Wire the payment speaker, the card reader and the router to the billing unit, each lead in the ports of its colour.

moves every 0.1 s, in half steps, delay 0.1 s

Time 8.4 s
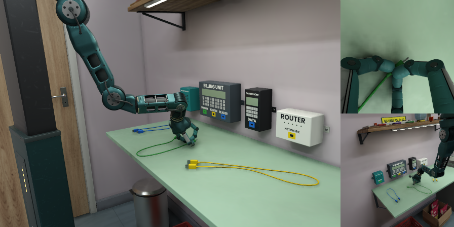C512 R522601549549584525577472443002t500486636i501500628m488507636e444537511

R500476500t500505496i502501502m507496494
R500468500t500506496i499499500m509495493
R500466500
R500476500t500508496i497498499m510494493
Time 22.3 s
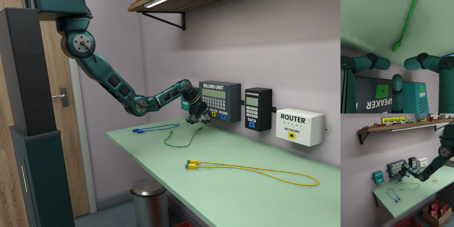C512 R535588600510578562421469552027t500478637i519511636m481511637e462550536

R505534526
R505542529
R506540525500502500500
R504532517
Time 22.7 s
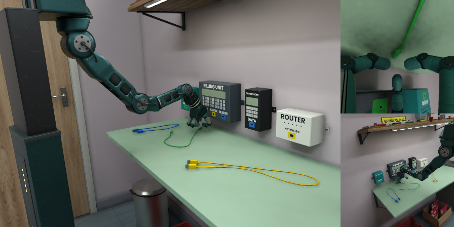C512 R535594604510578562421468552027t500478637i519511636m481511637e463548539

R500524507
R502514501
R500508500
hold
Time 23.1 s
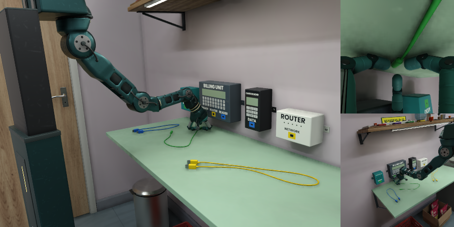C512 R536600606510578562421468553027t500478637i519511636m481511637e464547540

hold
Rt500506500i496498501m505497500
Ri491495501m509495500
Rt500505500i491495500m505497500
Rt500504500i495497500m505497500
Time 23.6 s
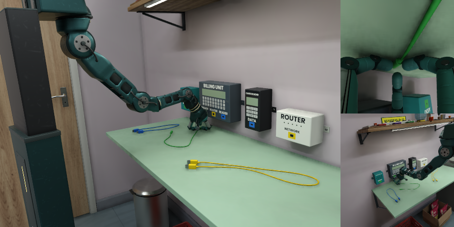C512 R536600606510578562421468553015t500483637i514508637m487508637e464547540

Rt500501500
Rt500503497i494497496m506497496
Rt500506494i490494491m509495492
Rt500504496i493496494m505497495
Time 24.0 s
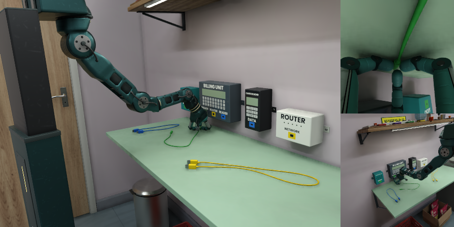C512 R536600606510578562421468553009t500484637i511506637m492505635e463547540

Ri494497496m502499499
R500496500t500506496i493496495
R497490498t500507495i492495494m501499500
R490482494t500508495i491495493m502499499
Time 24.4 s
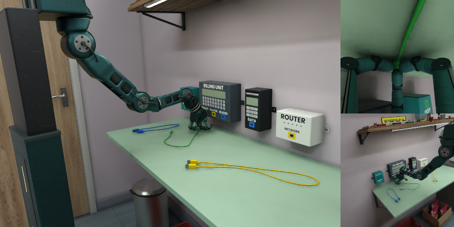C512 R536600606510578562421468553006t500484636i510506636m495503632e463547540

R485472490
R481464488
R485468490
R492486495
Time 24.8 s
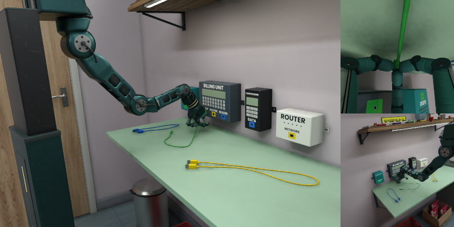C512 R533593604511578562421469553006t500484637i510506636m495503632e461550538

hold
R500500500
Rt500508494i492494493m501499500
Ri492494493m500499500
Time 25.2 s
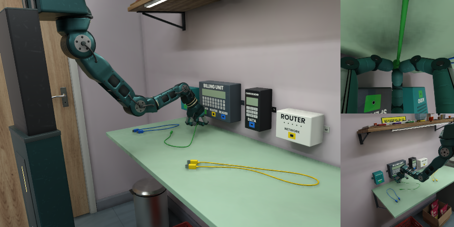C512 R532593604510578562421468553006t500484637i510506636m495503632e460551538

R500500500i492493493m500499500
Ri492493493m500499500
R498492499501502498500i492493493m500498500
R493476496501506498500i492493493m500498500
R485462493504514498500i492493493m500498500
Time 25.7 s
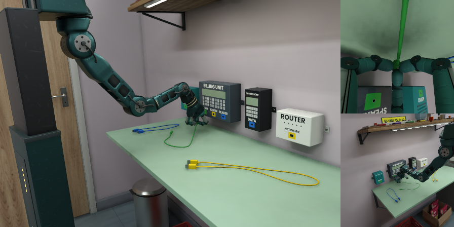C512 R532592604511577562421469553006t500484636i510506636m495503632e460551538

R480456490507522497500i492493493m500498500
R480462487507528497500t500509493i492492493m501498500
R486472492507532497500t500510492i490492491m502497499
R493482496508534495500t500511491i489491490m503496498
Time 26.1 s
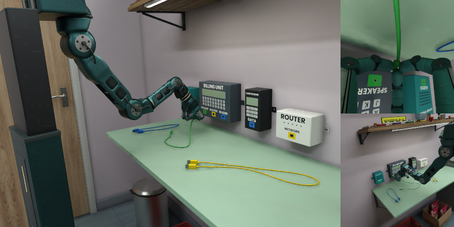C512 R529583602524575562431468565006t500484636i510506636m495503632e455554537

R498488499508534495500i489491490m502497498
R501490498508534495500t500508493i493492493m499499501
R501490498508536495500i493492493m498499502
R500490500508536495500i493492493m498499502
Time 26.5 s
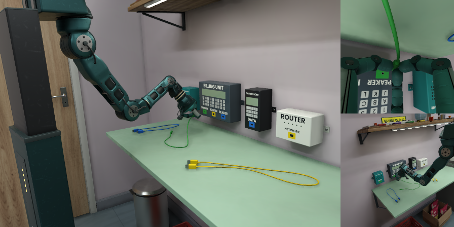C512 R529580601542570558448466578005t500484636i511506636m496502631e451556538

R502492501508534495500i493492493m499498501
R503492502508532495500i493492493m499498501
R504494500508530495500t500509493i493492493m499498501
R510494504508526495500i493492493m499498501
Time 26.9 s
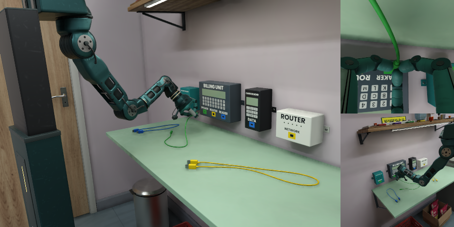C512 R530578601557565550467463587006t500484636i510506636m495503632e449555540

R518496509505522496500i493492493m499498501
R522496514502516497500i493492493m499498501
R524496515501510498500i493492493m499498501
R520498510i493492493m499498501
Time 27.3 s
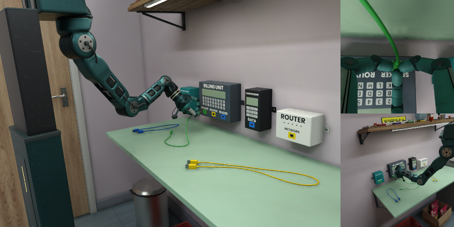C512 R533578603566562543478461590006t500484636i510506636m495503632e450553544

R511498505i493492493m499498501
Ri493492493m499497501
Ri493492493m499497501
Ri493492493m499497501
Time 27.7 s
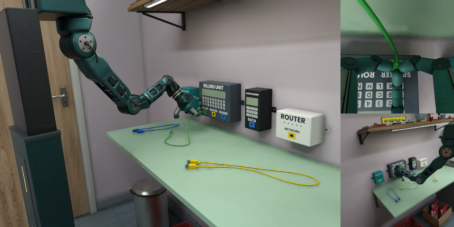C512 R536577603566562542479461590006t500484636i510506636m494503632e452551546

Ri493492493m499497501
Ri493492493m499497501
Ri493492493m499497500
Ri493492493m499497500
R500502500503498499500i493492493m499497501
R502506504503492499500i493492493m499497501
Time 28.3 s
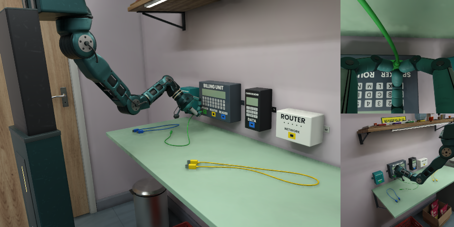C512 R536577603566562542479461590006t500484636i510506636m494503632e452551546

R504508505503486499500i493491493m499497501
R506508506504484500500i493491493m499497501
R506508506504486500500i493491493m499497501
R507504504i493491493m499497501
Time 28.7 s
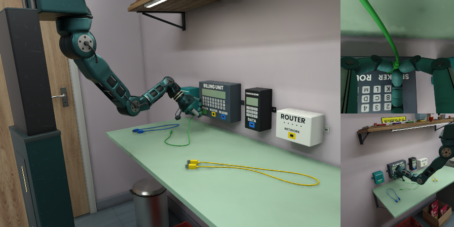C512 R536579605563560549472459587006t500484636i510506636m494503632e452552544

R507500504t500509493i493491493m499497501
R508498505i493491493m499497501
R507498504501500498500i493491493m499497501
R503498502502500497500i493491493m499497501
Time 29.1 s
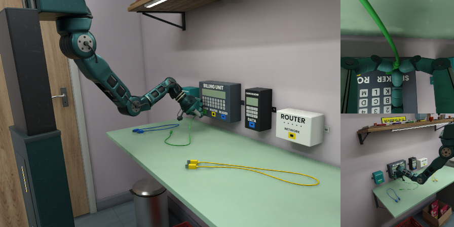C512 R538579606561560552469458585006t500484636i510506636m494503632e453552544

R500496500504500493500i493491493m499497501
R500494500507500493500i493491493m499497501
R500492500507500493500i493491493m499497501
R503494502507500493500i493491493m499497500
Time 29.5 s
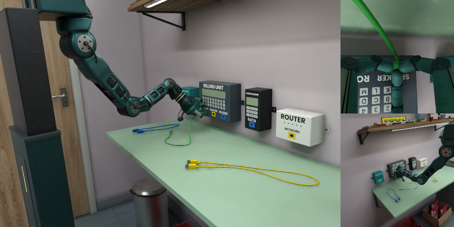C512 R538578606563556553467457584006t500484636i510506636m494503633e452553543

R505496503509500489500i493491493m499497499
R508498505512500484500t500510493i492490492m501495498
R510498506515500483500t500511492i491489490m502495497
R508498505510500487500t500512491i489489489m503494496
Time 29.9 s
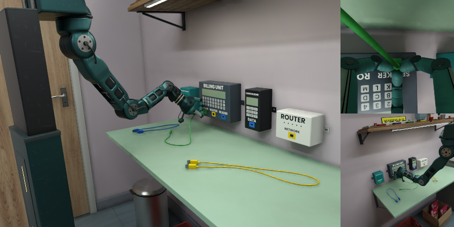C512 R539578606566550556465455582006t500484635i511506636m494503633e450555540

Rt500511492i489489489m503494497
Ri489488489m502495498
Ri489488489m502495498
Ri489488489m502495498
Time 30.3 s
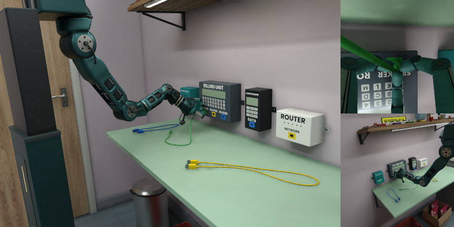C512 R540577606570542558462453580006t500484635i511506636m495503632e449556539

R500500500i489488489m502495498
Ri489488489m502495498
Ri489488489m502495498
Ri489488489m502495498
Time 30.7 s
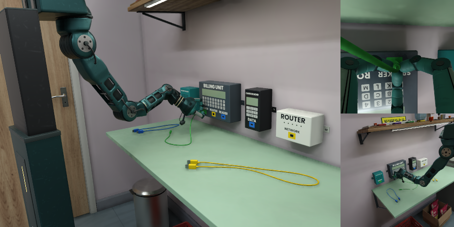C512 R540577606570542558462453579006t500484636i511506636m495503632e449556539

Ri489488489m502495498
R500500500i489488489m502495498
Ri489488489m502495498
Ri489488488m502495498
Ri489488488m502495498
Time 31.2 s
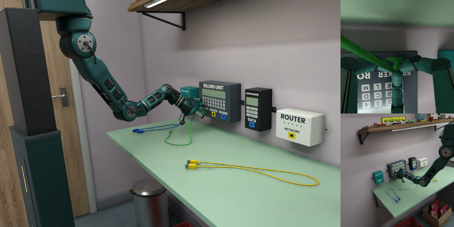C512 R540577606570542558462453579006t500484636i511506636m495503632e449556539

Rt500508495i492493493m501496499
R501498503t500502499i498498499m500499500
Rt500499500i501500500m499500500
Rt500498500i501501500m498501500
R501500503t500498500i502501500
